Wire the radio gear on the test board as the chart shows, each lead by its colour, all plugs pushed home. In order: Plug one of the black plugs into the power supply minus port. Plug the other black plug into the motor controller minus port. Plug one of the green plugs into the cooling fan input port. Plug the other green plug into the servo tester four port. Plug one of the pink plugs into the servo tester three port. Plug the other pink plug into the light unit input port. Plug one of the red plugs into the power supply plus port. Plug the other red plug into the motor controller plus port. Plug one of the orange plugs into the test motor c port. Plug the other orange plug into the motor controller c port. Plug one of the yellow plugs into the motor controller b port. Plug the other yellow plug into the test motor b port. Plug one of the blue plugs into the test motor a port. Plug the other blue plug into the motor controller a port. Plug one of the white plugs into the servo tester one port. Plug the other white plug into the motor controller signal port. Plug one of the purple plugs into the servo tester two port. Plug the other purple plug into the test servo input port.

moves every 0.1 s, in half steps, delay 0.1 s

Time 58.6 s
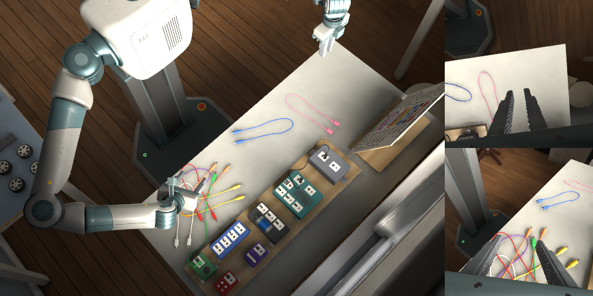C567 R450872376522568570595501469059e356794330 L570848487500600500574500568022e557771571

R543570483516502492500
R525556500e543544509
R511534507
R501516504500500500500
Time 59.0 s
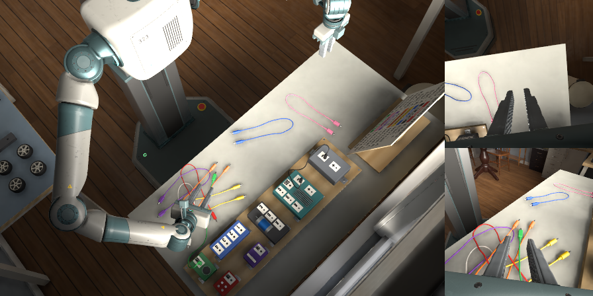C567 R459884371526558578595500468034e366806332 L570848487500600500574500568022e557771571

hold
R498500501
hold
hold
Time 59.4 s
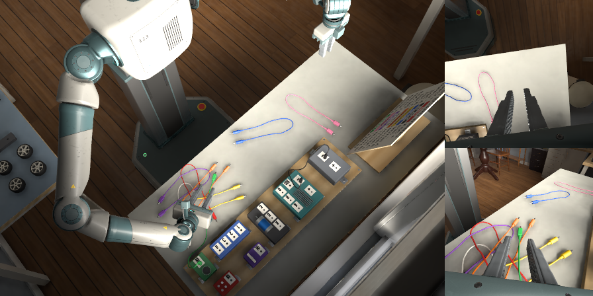C567 R459886371526557578595500468034e367807332 L570848487500600500574500568022e557771571

R503502516500500500492
R510508530
R516516547
R519520557
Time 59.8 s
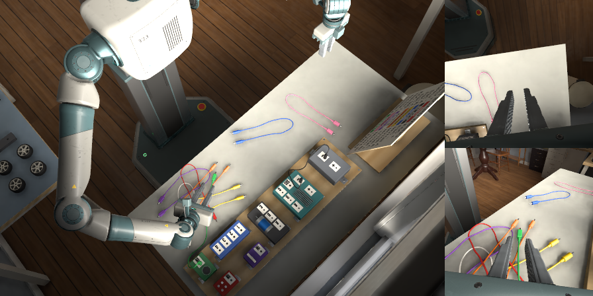C567 R460887374526558578595500468026e368807332 L570848487500600500574500568022e557771571

R522526558
R517530551499500498500
R513530538
R506526523
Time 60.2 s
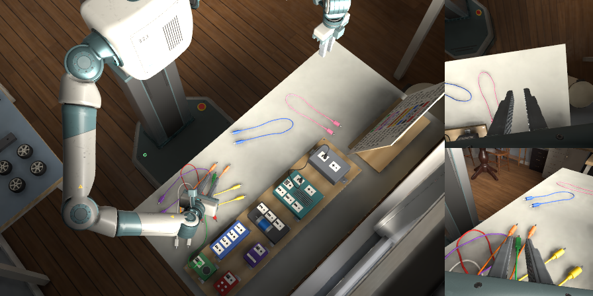C567 R464892384526557578595500469026e371811333 L570848487500600500574500568022e557771571

hold
R499506504
hold
hold
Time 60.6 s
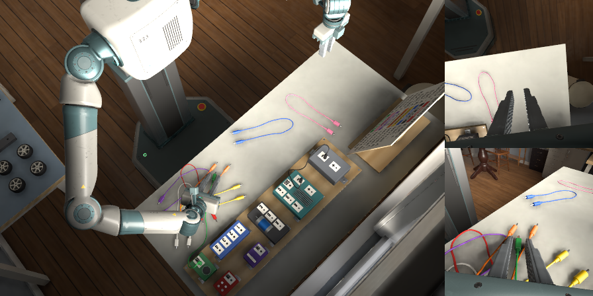C567 R465894385526557578595500469026e373814334 L570848487500600500574500567022e557771571

hold
hold
R499500503500500500474
hold
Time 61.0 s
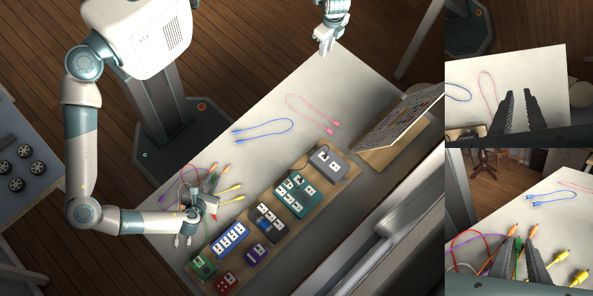C567 R465894385526557578595500469026e373814334 L570848487500600500574500568022e557771571

hold
hold
hold
hold
